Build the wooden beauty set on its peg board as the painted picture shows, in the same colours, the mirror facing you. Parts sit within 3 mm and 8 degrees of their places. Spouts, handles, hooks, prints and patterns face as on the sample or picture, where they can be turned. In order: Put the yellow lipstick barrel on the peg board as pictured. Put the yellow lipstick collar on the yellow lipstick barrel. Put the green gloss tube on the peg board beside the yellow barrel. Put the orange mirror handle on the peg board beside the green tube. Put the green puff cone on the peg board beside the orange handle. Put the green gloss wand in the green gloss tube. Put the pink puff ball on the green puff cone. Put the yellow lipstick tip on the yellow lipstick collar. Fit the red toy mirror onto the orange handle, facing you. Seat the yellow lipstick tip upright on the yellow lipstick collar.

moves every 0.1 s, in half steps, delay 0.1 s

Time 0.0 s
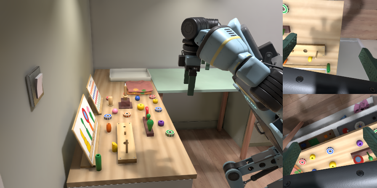C523 R595584555500600501494501400110e620567617 L550577448499600500493500400110e599558399

hold
B504500502
B514502506
B527504512
B539506517
B550507522
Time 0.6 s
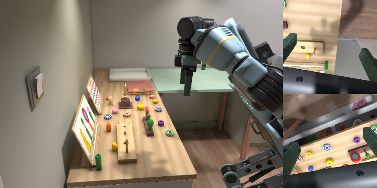C523 R579584550499600501498501400110e605567614 L539576441499600500497500400110e592558396

B556508525
B559509527
B559509527
B557508525
B550507522
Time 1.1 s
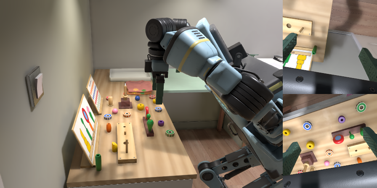C523 R545584537500600501507501400110e561567602 L514577425499600500506500400110e570558384

B541506519
B530504514
B517502508
hold
hold
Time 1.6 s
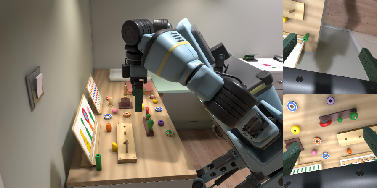C523 R529585530500600501511501401110e542567595 L503577416499600500510500401110e560558378

hold
hold
hold
hold
hold
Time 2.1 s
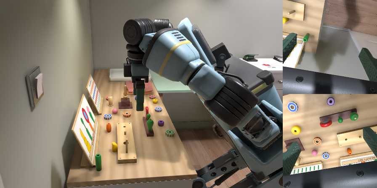C523 R529584530500600501511501401110e543567595 L504577417499600500510500401110e561558378

R493522516500500500460 L515500483500504500460
R485546534500500500460 L531500463500508500460e529504465
R480564549500500500466 L541502453500510500460e541508453
R478568552 L530504467500506500460e528506468
R485546534 L510502488502502500468
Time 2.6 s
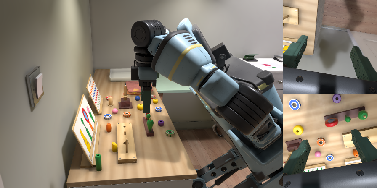C523 R525598540500600501511501401068e545576604 L511577408499600500505500400055e567559370

hold
R500500500 L498500500500500500500
hold
hold
hold
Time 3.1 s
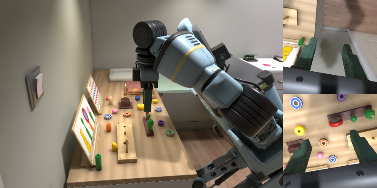C523 R525599540499600501511501401068e546578606 L511577408499600501505501400044e567559370

L500500500
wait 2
R492524518 L489526486500502500500
R482550539 L477556470
R476572552 L467576458500502498500
R473580559e538548543 L463586452500504498500e497538474
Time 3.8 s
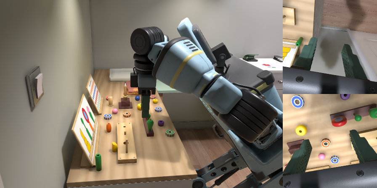C523 R521609547500600501511501401068e549585611 L506587403499600501503501400044e566565366

R473584565 L463592451500506500500
R473584565 L463588452498506500500
R472586563502500502500 L467578458
R472584563 L473560467500502500500
R474584563 L486532481
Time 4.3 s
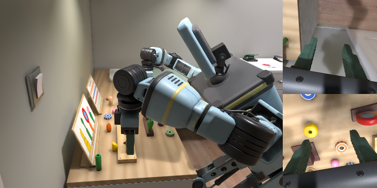C523 R514630563500600501512501401068e561598621 L497608392500600500499500400044e565576361

R474582563
R477570556
R482556543
R490530522
hold
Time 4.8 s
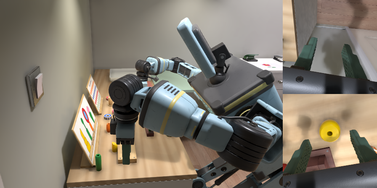C523 R508649577500600501511501401068e568603625 L496610390500600500499500400044e565576360

hold
hold
R500500500
R500504498
R497520495
R496538491500498500500
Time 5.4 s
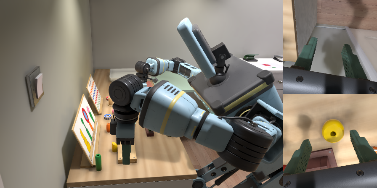C523 R508649577499600501511501401068e567604625 L496610390500600500499500400044e565576360

R496546493
R499546496500498500500e498502500
R500534500
R500518500
L500500500
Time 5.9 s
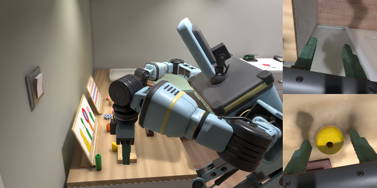C523 R507660576499600501513501401068e566605624 L496610390500600500499500400044e565577360

R500504500
R500502500500500500467
R500500500
hold
hold
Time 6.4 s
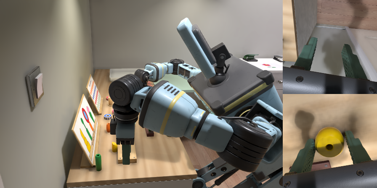C523 R507661576499600501513501401046e566605624 L496610390500600500499500400044e565577360

hold
hold
R500470500
R499440496
R498426482
R495424464
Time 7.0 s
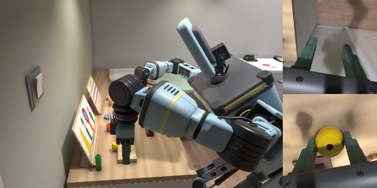C523 R507652575499600501513501401046e565603624 L496610390500600500499500400044e565577360

R491434438
R490450414e435474464
R487470400e425474452
R488486392e425480446
R487492390e426484440
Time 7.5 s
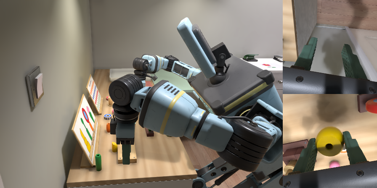C523 R505638551500600502513502401045e547597613 L496611390500600500499500400044e565577360

R487492390e426482432
R487492390e431484426
R487492390498500500500e438484421
R487494390e442486416
R488494392e448486409
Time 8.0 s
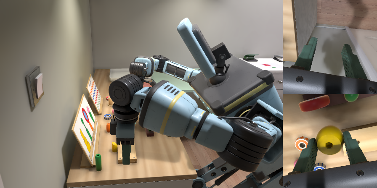C523 R501636521499600501513501401045e529592591 L496610390500600500499500400044e565576360

R488494392e456484407
R488492392
R488492392
R488492392
R488494392
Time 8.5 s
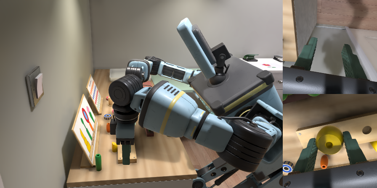C523 R497634491500600502513502401045e519589563 L496610390500600500499500400044e565577360

R488494392
R488492392
R488492394e506492391
R489494410e513490405
R492496430 Le502496502
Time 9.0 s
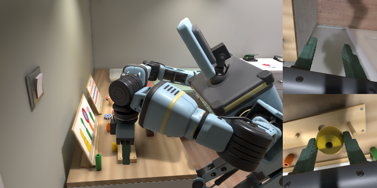C523 R494632462499600501513501401045e519587533 L496610390500600500499500400044e565577360

R495498464
R498496490
hold
R498500500
hold
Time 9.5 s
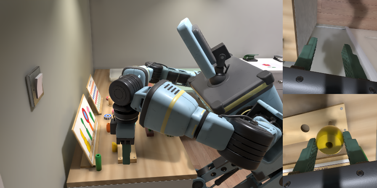C523 R493632457499600501513501401045e520587528 L496610390500600500499500400044e565576361

hold
R498502500506500501500
R496506501513500501500
R496512501513500501500
R496518501508500500500
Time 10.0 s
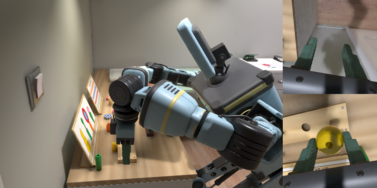C523 R493633457498600507513507401045e521587524 L496610390500600500499500400044e565576361

R498520500
R500520500
R502528500
R500540500
R500546500
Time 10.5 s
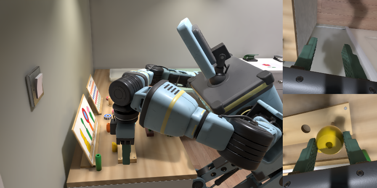C523 R492641457498600509513509401045e520591524 L496610390500600500499500400044e565576361

R500548500
R500548500
R500544500
R500532500
R500520500
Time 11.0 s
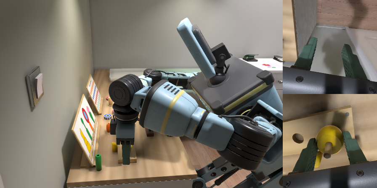C523 R492652457499600509513509401045e519597524 L496610390500600500499500400044e565576361

R500510500
hold
hold
R500504500500500500523
R500500500
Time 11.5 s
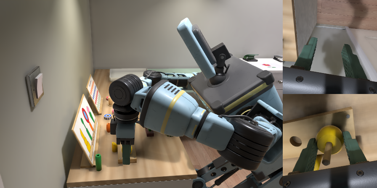C523 R492654457499600509513509401059e519598524 L496611390500600500499500400044e565576361

R500474500
R500444500
R501424506
R503420516500500500488
R508426539500502500500
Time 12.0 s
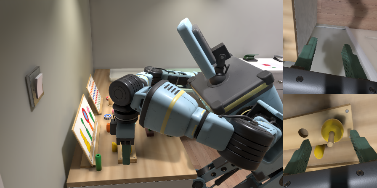C523 R493637460498600509512509401058e520590526 L496610390500600500499500400044e565576361

R517436560500506500500
R521458581498508498500
R524480595498508498500
R525492601498508498500
R528496603500508498500e507498611
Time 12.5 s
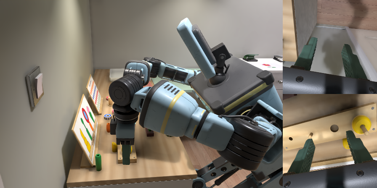C523 R499629481499600507506507400056e518585551 L496611390500600500499500400044e565576361

R528500603500508500500e514498607
R526500603500508500500e522498606
R526500603500508498500
R528500603498508498500
R528500603498508498500
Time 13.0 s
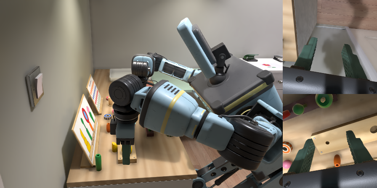C523 R506628510499600506499506400056e525585580 L496611390500600500499500400044e565576360

R528498604500508498500
R526498605500508500500e558510594
R526498603500508500500e563512587
R528498603500508498500e568518582
R528500603500508498500e576518578
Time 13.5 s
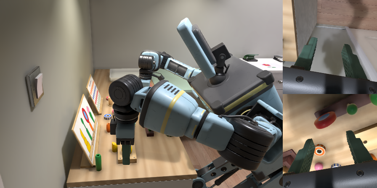C523 R515628541500600504490504401056e541590606 L496611390500600500499500400044e565576360

R526498603500508500500
R526498603500508500500
R528500603500508500500
R528498604498508500500
R526498605498508500500
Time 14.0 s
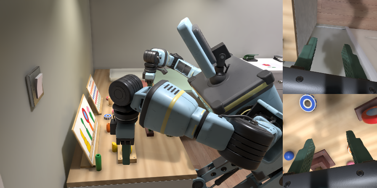C523 R522628567500600502483502401056e566597624 L496611390500600500499500400044e565575360

R528498603500508500500
R528500603500508500500
R528506603500510500500
R524524595500510500500
R521546581500508500500e567528508
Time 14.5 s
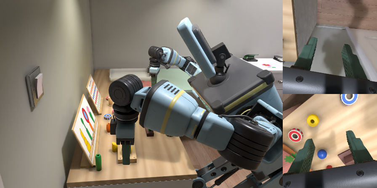C523 R530631597499600501474500403056e590604631 L496610390500600500499500400044e565575360

R516566556e554526505
R509574531e541518502
R505572513502500500500e529510500 Le500500498
R503560504
R500536500
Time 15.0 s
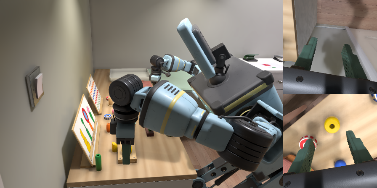C523 R531648603500600501474501404056e601609631 L496610390500600500499500400044e565576360

hold
hold
hold
hold
R501520494
R504540489
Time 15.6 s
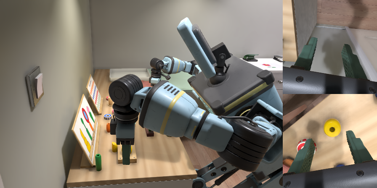C523 R531650603500600501473501404056e601609631 L496610390500600500499500400044e565576360

R505548493
R502546498
R500534498
R500520500
R500508500
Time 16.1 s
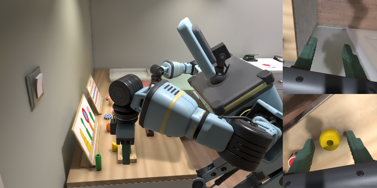C523 R532661601500600501473501404056e603609631 L496610390500600500499500400044e565576360

hold
hold
R500500500500500500467
hold
hold
hold
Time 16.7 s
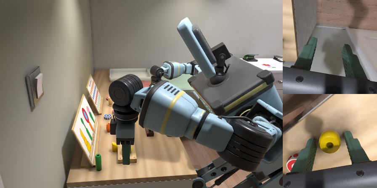C523 R532662601500600501473501404035e603609631 L496610390500600500499500400044e565576360

hold
hold
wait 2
R500472500
R500442498e496504501
R500424498e490504500
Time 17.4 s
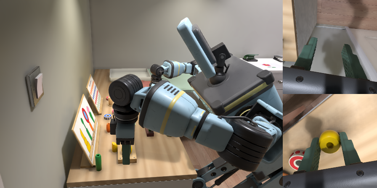C523 R532656601499600501473501404034e602609631 L496611390500600500499500400044e565576360

R497416496e480498502
R495414487
R492420473
R485432450500496500500
R479450427498492500500
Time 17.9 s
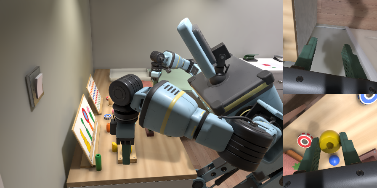C523 R530633593499600501475501403034e592606631 L496610390500600500499500400044e565576360

R475472409498492500500
R473490399500492500500
R470500396500492498500
R470502396498492498500e411470467
R470502398498492500500
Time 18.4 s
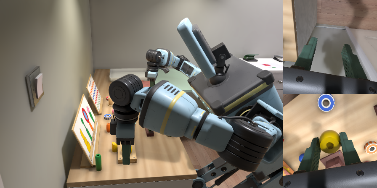C523 R522630565500600501483501401034e568598625 L496611390500600500499500400044e565576360

R472502397498492502500
R472502397498492500500
R472502396498492500500e413476436
R472502396500492500500e419476433
R472502397500492500500e423480426
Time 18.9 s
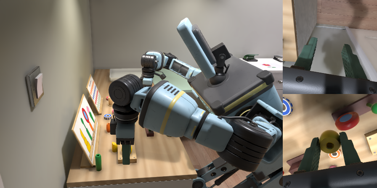C523 R515631540500600501490501401034e544591608 L496611390500600500499500400044e565576360

R472502397498492500500e430482421
R472502397498490500500e435486415
R472502397500492500500e443484414
R472502397498492500500
R472500397498492502500
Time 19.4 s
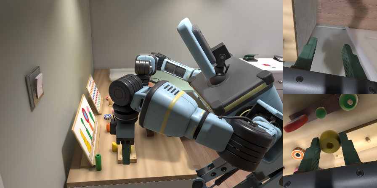C523 R507631511500600501498501400034e526587584 L496611390500600500499500400044e565576360

R473500399500492502500
R472502397500492500500
R472502397498492500500
R471502400498492500500e483496401
R471500400498492502500e490494396
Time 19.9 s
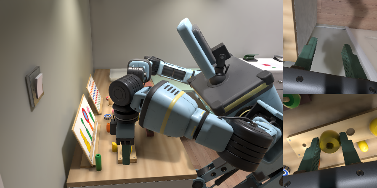C523 R499631483501600501505501400034e518586556 L496610390500600500499500400044e565576360

R472502397500492502500e498500392
R473504401500492500500e504506391
R477500417498492500500e509502408
R481500437498494502500
R489500466
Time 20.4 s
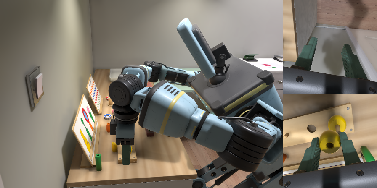C523 R493631459500600501512501401034e520587529 L496610390500600500499500400044e565576360

hold
hold
hold
R500518500
R500536500
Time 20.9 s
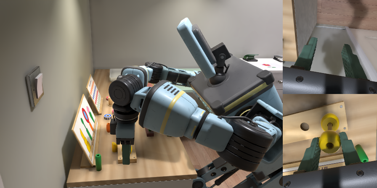C523 R492634457499600501513501401034e520588528 L496610390500600500499500400044e565576360

R500534502
R500524502
R500524500
R500530500
R500536500
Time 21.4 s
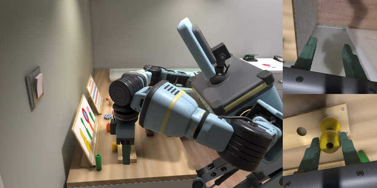C523 R492642457499600501512501401034e519592529 L496610390500600500499500400044e565576360

R500540500
R500534500
R500522500
R500510500
hold
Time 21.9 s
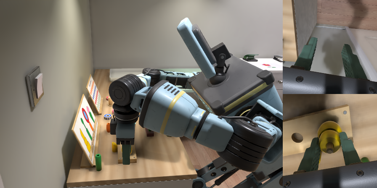C523 R492648457499600501512501401034e518596529 L496610390500600500499500400044e565576360

hold
R500506500500500498522
R500504500
hold
hold
hold
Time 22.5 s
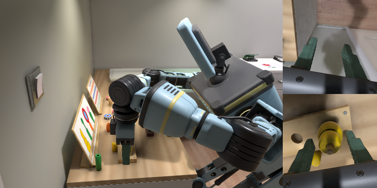C523 R492649457500600501512501401056e518596529 L496610390500600500499500400044e565576360

R500494500 L497502505
R500472500 L486514523
R497448505500500500491 L473526545
R493434524 L458538564e457498540
R487436548 L450544576
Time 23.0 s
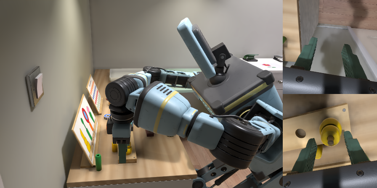C523 R491637461500600501512501401047e518591531 L489617401500600500499500400044e559576366

R481454575 L449546580
R477476593 L449546580
R474486601e498488590 L449548580
R474486601 L449548580
R475484603 L451546578
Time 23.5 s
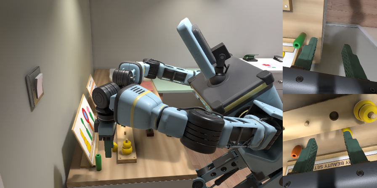C523 R486631484500600500512500401047e518587553 L477629421501600500499500400044e543581383

R473486604 L451544578
R473486604 L457540568
R474486601 L466530552
R475486603 L481516528
R475486603
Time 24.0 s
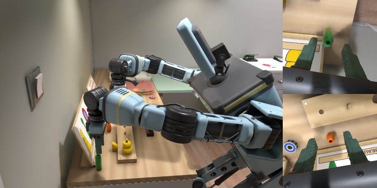C523 R478627516500600500513500401047e522588574 L467638438500600500499500400044e534587400

R474484601e524492556
R476486599502500502500
R479488586
R483492567
R491494537
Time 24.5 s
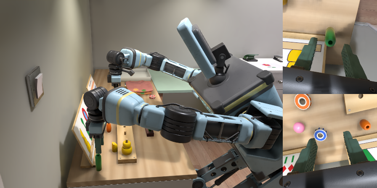C523 R472623538500600501512501401047e528587587 L467638437500600500499500400044e534587400

hold
hold
hold
L500470500
L500442500498498500500
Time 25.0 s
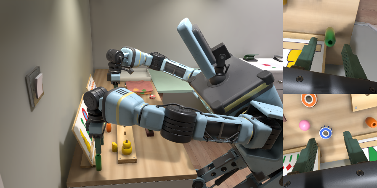C523 R472623539499600501513501401047e528587588 L467634437500600500499500400044e535586400

R500500500 L498446500498490500500
L498466500500478500500
L498486498500470500500
L498496498500464500500e503492504
L500500500500464500500
